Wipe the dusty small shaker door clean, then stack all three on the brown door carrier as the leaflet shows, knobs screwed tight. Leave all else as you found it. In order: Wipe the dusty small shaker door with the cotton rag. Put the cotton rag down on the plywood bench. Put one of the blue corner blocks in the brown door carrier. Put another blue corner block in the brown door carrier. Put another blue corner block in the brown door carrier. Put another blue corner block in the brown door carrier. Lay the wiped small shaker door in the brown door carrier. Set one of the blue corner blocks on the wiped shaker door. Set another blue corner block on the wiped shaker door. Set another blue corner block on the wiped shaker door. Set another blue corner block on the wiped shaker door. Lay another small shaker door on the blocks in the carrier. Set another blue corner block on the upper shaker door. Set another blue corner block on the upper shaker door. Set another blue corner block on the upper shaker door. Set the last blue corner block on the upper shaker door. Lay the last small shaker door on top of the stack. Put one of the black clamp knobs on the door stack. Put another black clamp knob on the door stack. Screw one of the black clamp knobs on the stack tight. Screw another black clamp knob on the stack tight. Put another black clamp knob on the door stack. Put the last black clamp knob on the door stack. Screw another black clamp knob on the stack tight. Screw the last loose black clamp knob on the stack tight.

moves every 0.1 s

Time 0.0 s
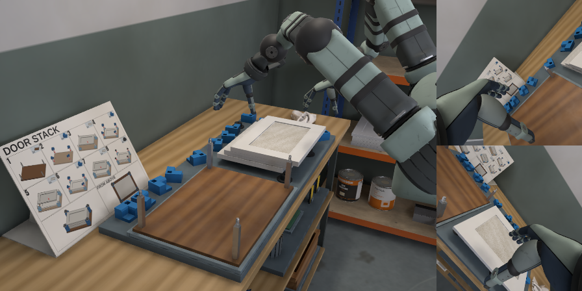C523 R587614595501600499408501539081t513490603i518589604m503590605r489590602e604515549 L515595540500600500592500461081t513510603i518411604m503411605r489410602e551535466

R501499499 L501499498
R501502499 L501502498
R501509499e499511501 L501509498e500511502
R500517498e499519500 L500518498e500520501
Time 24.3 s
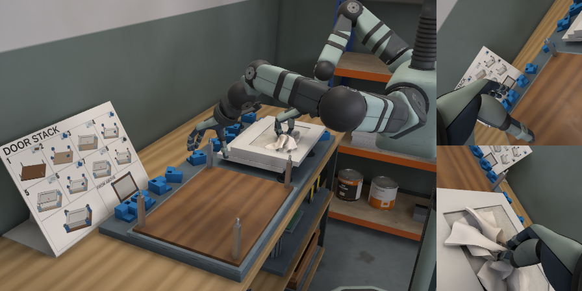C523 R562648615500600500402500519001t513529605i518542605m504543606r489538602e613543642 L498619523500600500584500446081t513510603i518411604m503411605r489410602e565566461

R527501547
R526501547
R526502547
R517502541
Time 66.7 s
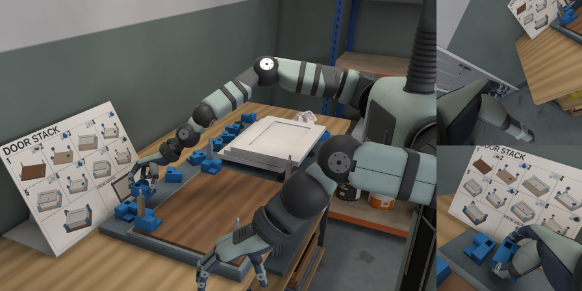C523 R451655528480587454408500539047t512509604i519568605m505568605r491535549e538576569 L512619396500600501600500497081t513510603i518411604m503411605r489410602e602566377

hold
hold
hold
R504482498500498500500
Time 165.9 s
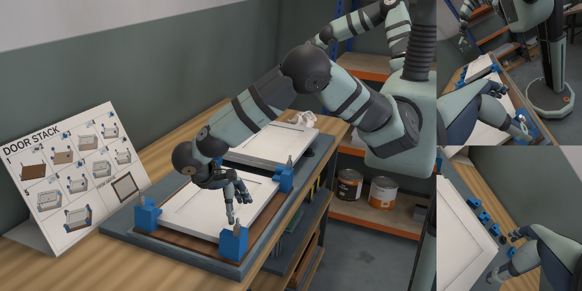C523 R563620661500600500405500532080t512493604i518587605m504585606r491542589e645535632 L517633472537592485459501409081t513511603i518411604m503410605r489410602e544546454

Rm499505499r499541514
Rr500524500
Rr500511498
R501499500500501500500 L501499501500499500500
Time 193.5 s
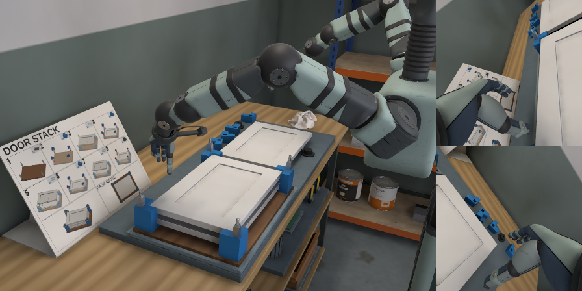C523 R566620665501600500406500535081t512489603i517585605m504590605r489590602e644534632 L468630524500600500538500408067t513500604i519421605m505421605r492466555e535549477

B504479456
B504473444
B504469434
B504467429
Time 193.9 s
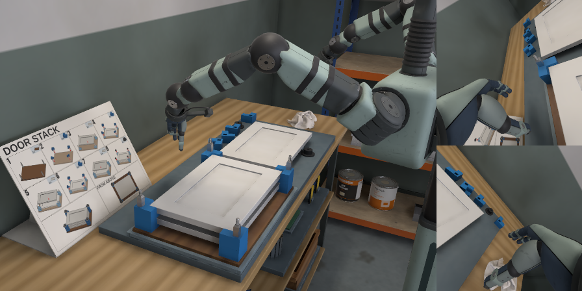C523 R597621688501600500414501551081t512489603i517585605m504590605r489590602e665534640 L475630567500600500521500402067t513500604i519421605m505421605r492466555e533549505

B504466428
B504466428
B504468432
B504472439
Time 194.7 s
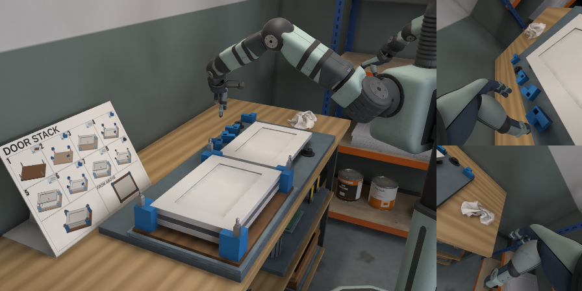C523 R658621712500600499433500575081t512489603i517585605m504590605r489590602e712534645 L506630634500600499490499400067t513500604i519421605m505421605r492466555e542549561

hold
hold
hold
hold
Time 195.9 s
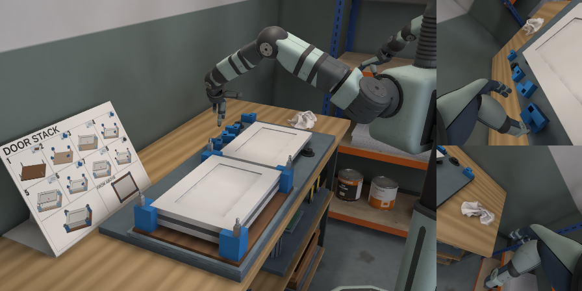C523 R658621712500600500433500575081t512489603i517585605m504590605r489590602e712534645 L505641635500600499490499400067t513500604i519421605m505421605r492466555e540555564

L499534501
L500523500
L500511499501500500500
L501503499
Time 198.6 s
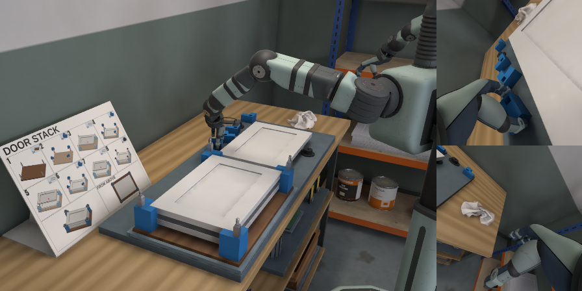C523 R658621712500600500433500575081t512489603i517585605m504590605r489590602e712534645 L504663635500600500489500401048t513491605i520431605m505431605r492466554e536572569

Lt501475496i499511499m500510498
Li499513498m500512497r500500498
Lr500500498
L500498499r500500498
L500489499t502476495r500500498
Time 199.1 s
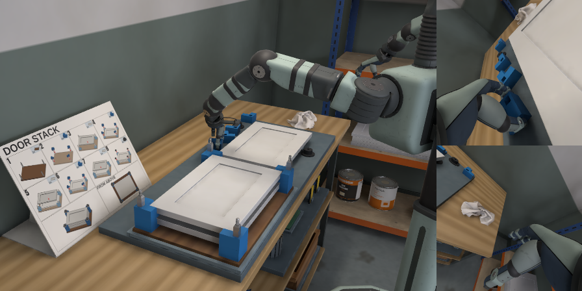C523 R658621712500600500433500575081t512489603i517585605m504590605r489590602e712534645 L504662635500600500489500401046t512491605i520432605m506432605r492466551e536572569

L501479499
L501476499r500499498
L501479499
L501487499
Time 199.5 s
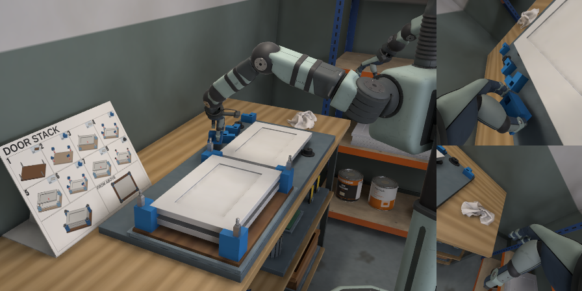C523 R658621712500600500433500575081t512489603i517585605m504590605r489590602e712534645 L504654635500600500489500401046t513491604i520432605m506432605r492465549e537566568

Lr500499498
L500499499
L500499499
hold
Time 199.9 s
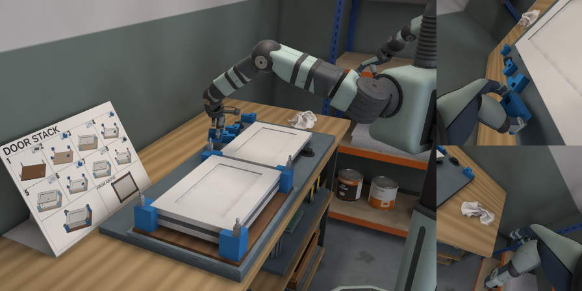C523 R658621712500600500433500575081t512489603i517585605m504590605r489590602e712534645 L504653635500600500489500401046t513491604i520432605m506432605r491464547e538565567

hold
L499491488500492500500
L498482476500484500500
L497474467500477500500
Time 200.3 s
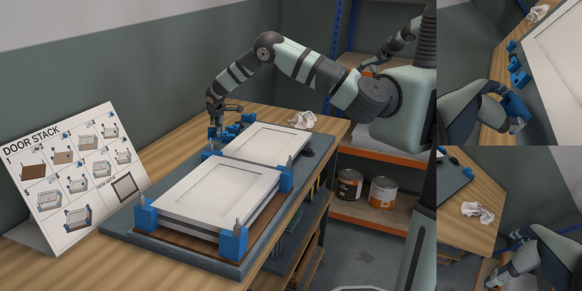C523 R658621712500600500433500575081t512489603i517585605m504590605r489590602e712534645 L503648629500600500505500400046t513491604i520432605m506432605r492464547e538558564

L496471461500473500500
L496469459500472501500
L496469459499472501500
L495469460499471500500e517468471
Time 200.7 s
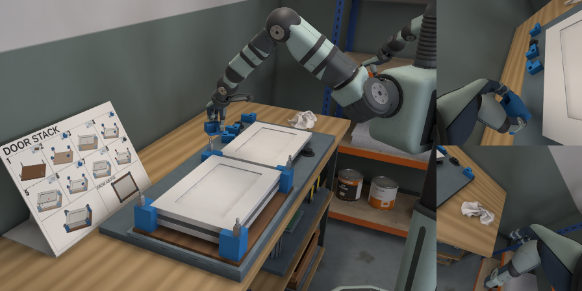C523 R658621712500600500433500575081t512489603i517585605m504590605r489590602e712534645 L502637613500600500541501409046t513491604i520432605m506432605r492464547e544541550

L495469460499471500500
L496470460499472500500
L496472459500472500500
L495479460500472500500
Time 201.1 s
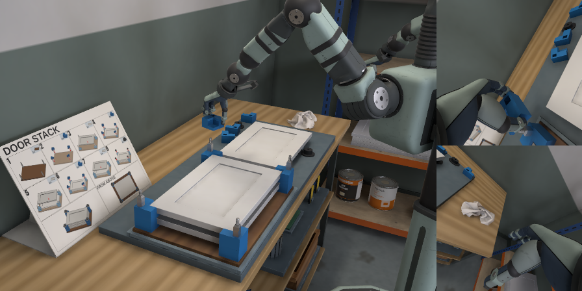C523 R658621712500600500433500575081t512489603i517585605m504590605r489590602e712534646 L501623594500600501579500438046t513491604i520432605m506432605r492464547e554529539

L495490463499473500500
L497507475499482500500
L499519488499492500500
L500516496
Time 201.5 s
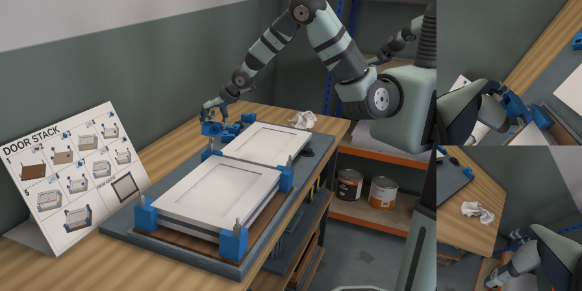C523 R658621712500600500433500575081t512489603i517585605m504590605r489590602e712534646 L500626585500600500590500457046t513491604i520432605m506432605r492464547e556527539

L500506499
hold
L501499499
Lt503476496m499512498r500499500
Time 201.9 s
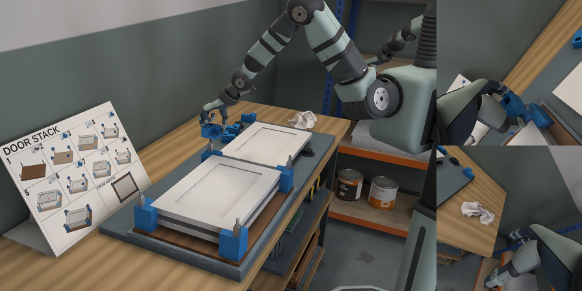C523 R658621712500600500433500575081t512489603i517585605m504590605r489590602e712534646 L500627585500600500590500457046t513491604i520432605m506432605r492464547e556527539

hold
hold
hold
L500506497501500500500
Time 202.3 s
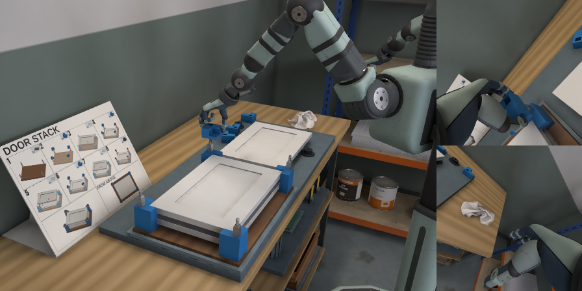C523 R658621712500600500433500575081t512489603i517585605m504590605r489590602e712534646 L500628585500600500590500457046t514491604i520432605m505432605r491464547e555528539

L500513495
L500517496501499500500
L500517498
L501515500
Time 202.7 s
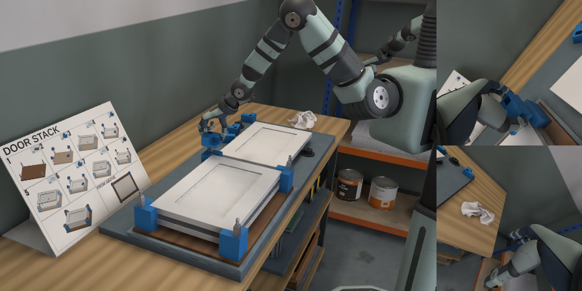C523 R658621712500600500433500575081t512489603i517585605m504590605r489590602e712534646 L499635584500600501591500458046t514491604i520432605m505432605r491464547e551531540

L501513500
L500507499t500475496
L500502499
L500500499
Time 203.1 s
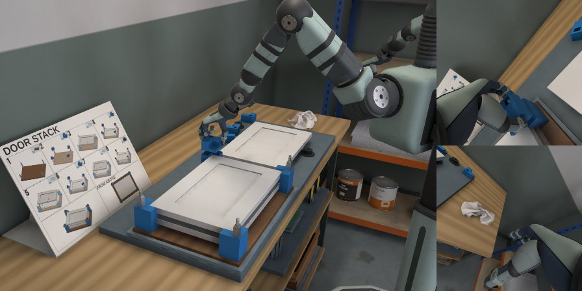C523 R658621712500600500433500575081t512489603i517585605m504590605r489590602e712534646 L500638584500600501591500458046t513491604i520432605m505432605r491464547e549533541

hold
hold
hold
L500507499
L500514499t501480497i500509499m500508498
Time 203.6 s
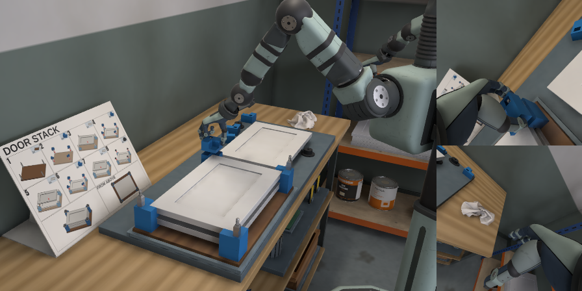C523 R658621712500600500433500575081t512489603i517585605m504590605r489590602e712534646 L500639584500600501591500458046t512491605i520432605m505432605r491464547e549534542

L500512499t500493500i500503500m500503500
Lt500501500i500499500m500499500
hold
Li500499500m500499500
Lt500501500i500499500m500499500
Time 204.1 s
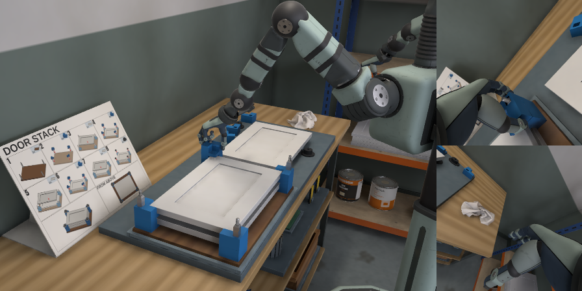C523 R658621712500600500433500575081t512489603i517585605m504590605r489590602e712534646 L499642584500600501591500458050t513494605i520431605m505431606r491464547e547536543

Lt500502500i500497500m500497500
Lt500506500i500494500m500493500r500501502
Lt500505500i500493500m500493500r500502505
Lt500503500r500502506
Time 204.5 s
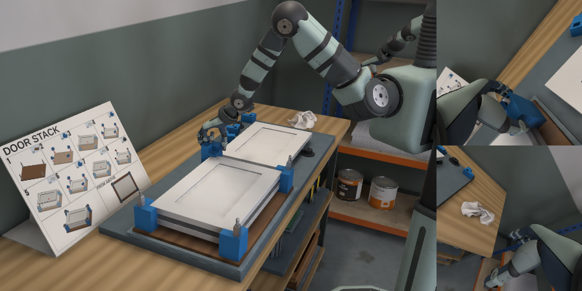C523 R658621712500600500433500575081t512489603i517585605m504590605r489590602e712534646 L499642584500600501591500458062t513499605i520424605m505424606r492465550e547536543

Lr500501505
Lt500499500r500501504
hold
hold
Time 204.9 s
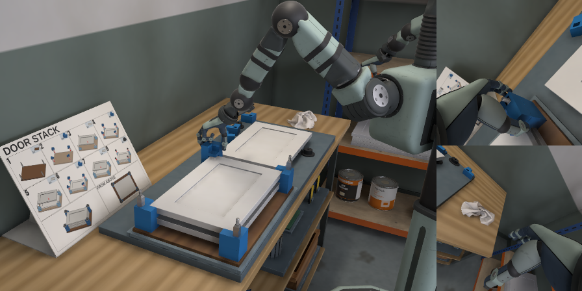C523 R658621712500600500433500575081t512489603i517585605m504590605r489590602e712534646 L499642584500600501591500458063t512498605i520423605m505423606r492466555e547536543

L502484504501500500500t500501500i500498500m500498500
L504471513502500499500
L508475532504498498500
L511489550506497497500t500501500
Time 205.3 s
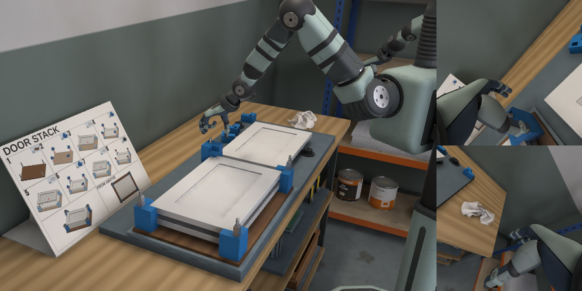C523 R658620711500600500433500575081t512489603i517585605m504590605r489590602e712534646 L502634594502600506591501459065t512499605i520421605m505421606r492466555e551531544

L513502559507496496500
L513509561507496496500
L513512559508496497500
L514512558508497497500
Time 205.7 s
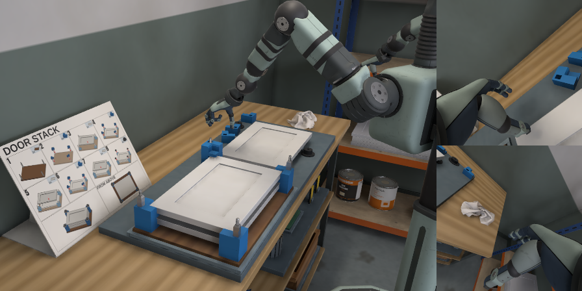C523 R658621712500600500433500575081t512489603i517585605m504590605r489590602e712534646 L506638621506598516594500465066t512500605i520421605m505421606r492466555e551537561

L514511557508497497500
L514512559508496497500
L513512559508496497500
L513513558508497498500
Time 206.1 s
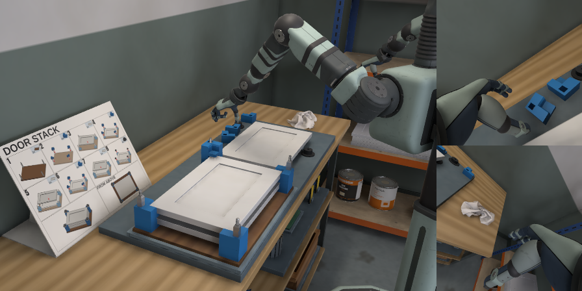C523 R658621712500600500433500575081t512489603i517585605m504590605r489590602e712534645 L511643648509596528595499470066t512500605i520421605m505421606r492466555e553548578

L513513558509497498500
L513514555508497498500
L510514542506497498500
L507514527505498499500
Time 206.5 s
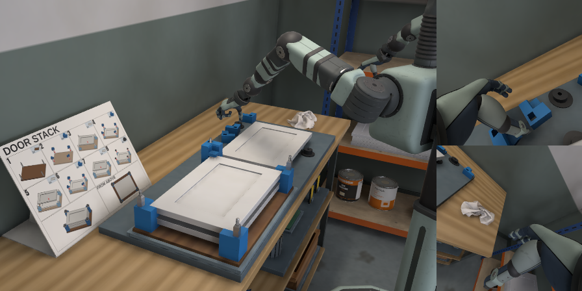C523 R658621712500600500433500575081t512489603i517585605m504590605r489590602e712534645 L515649670511592537597499474066t512500605i520421605m505421606r492466555e557562591

L503508513
L501503503
hold
hold
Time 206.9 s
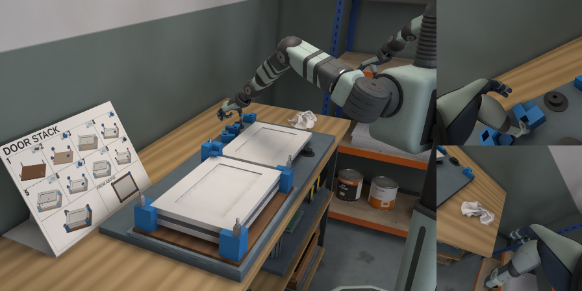C523 R658621712500600500433500575081t512489603i517585605m504590605r489590602e712534645 L516651672510591539597500474066t512500605i520421605m505421606r492466555e558566593

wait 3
L499499498
L498499498
hold
L500499498
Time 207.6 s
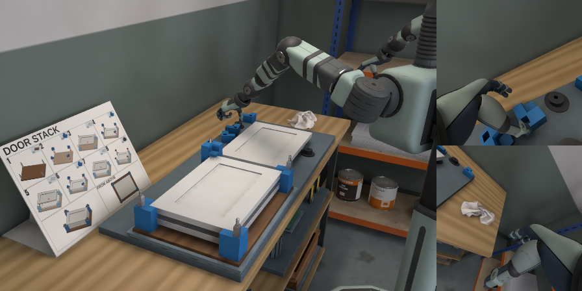C523 R658621712500600500433500575081t512489603i517585605m504590605r489590602e712534645 L516651672510591539597500474066t512500605i520421605m505421606r492466555e558566593

hold
hold
L501508498
L502517497
L502521498
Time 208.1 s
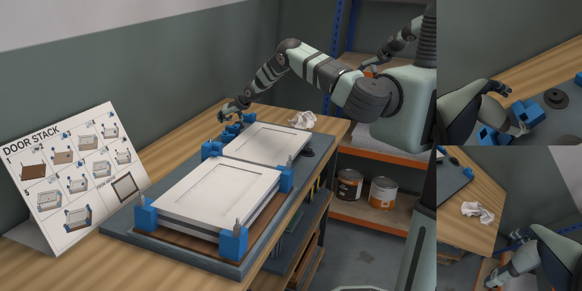C523 R658621712500600500433500575081t512489603i517585605m504590605r489590602e712534645 L516654672510592539597500474066t512500605i520421605m505421606r492466555e558569594

L501519499
L501517498
L500513498
L500507498
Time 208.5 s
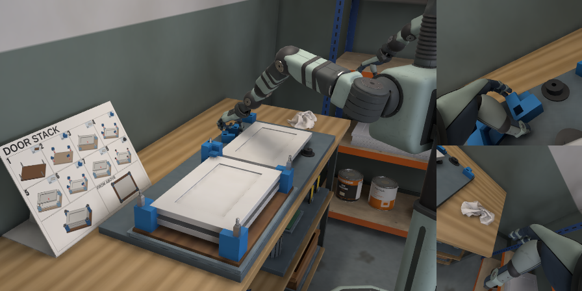C523 R658621712500600500433500575081t512489603i517585605m504590605r489590602e712534645 L516661672510591539597500474066t512500605i520421605m505421606r492466555e558574595

hold
hold
Lt500499500i500503500m500501500
Lt500495500i500506500m500505500
hold
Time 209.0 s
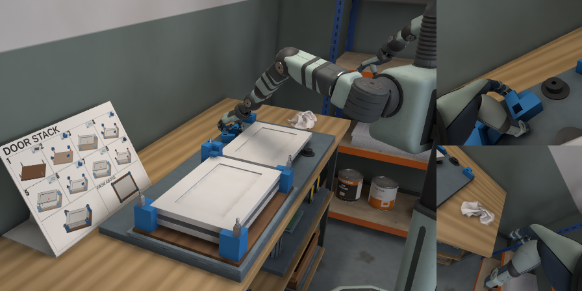C523 R658621712500600500433500575081t512489603i517585605m504590605r489590602e712534645 L516663672510591539597500474060t512498605i520425605m505424606r492466555e558575595

Lt500495500i500506500m500505500
Lt500496500i500506500m500505500
Lt500496500i500506500m500505500
Lt500496500i500505500m500505500
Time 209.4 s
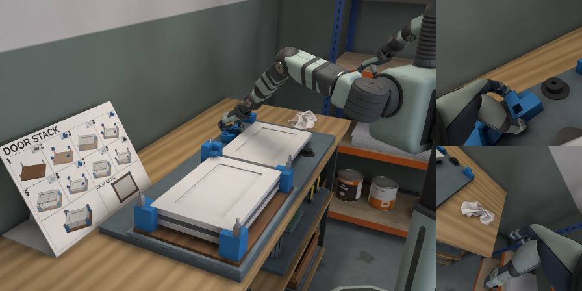C523 R658621712500600500433500575081t512489603i517585605m504590605r489590602e712534645 L516663672510591539597500474050t512494605i520431605m505430606r492466555e558575595

Lt500501500i499500500m500505500
Lt500501500m500505500
Lt500494500i500503500m500502499
Lt501483499i500508500m500505499r500499498
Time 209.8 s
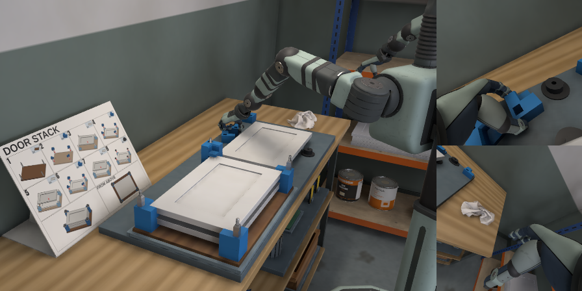C523 R658621712500600500433500575081t512489603i517585605m504590605r489590602e712534645 L516663672510591539597500474049t512494605i520432605m505432605r492466555e558575595

Lt502475497i499511499m500509498r500500497
Lt502475496i499511498m500510497
Lt502475496i499513498m500512497r500500498
L500498499r500500498
